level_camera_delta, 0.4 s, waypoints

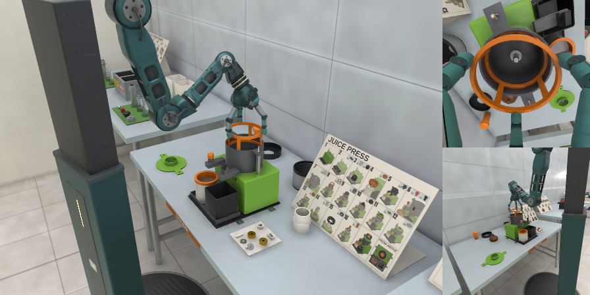R 69 564 1220, 0 100 0, -94 0 33, 123, tips 0 -72 154, 60 35 153, -60 35 153. Base. Camera 860, -1 46 89, 100 2 0

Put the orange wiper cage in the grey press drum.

R500533500500500500485t500505501i488496501m513496501 B500500500
